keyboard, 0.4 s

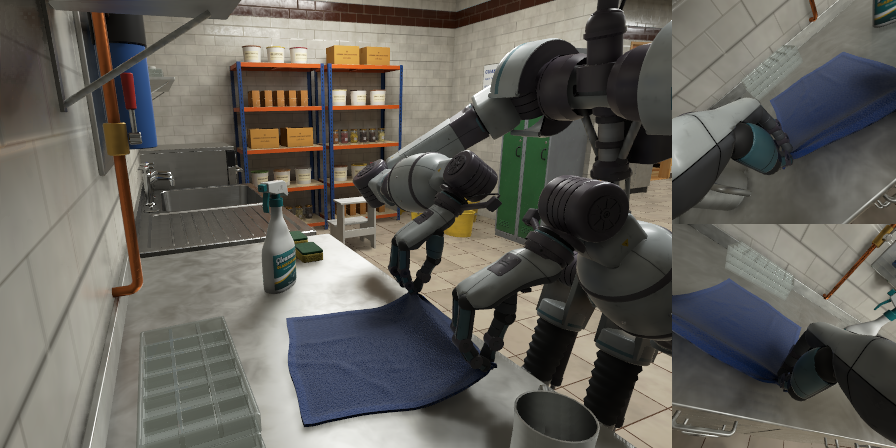R 162 357 829, -1 100 -1, -98 -1 -19, 0, tips 21 57 149, 27 69 154, 6 64 152. L 214 356 565, 0 100 0, 98 0 19, 0, tips 23 -51 153, 32 -69 154, 7 -65 154. Camera 425, -1 26 97, 100 2 0

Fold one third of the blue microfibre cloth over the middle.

-
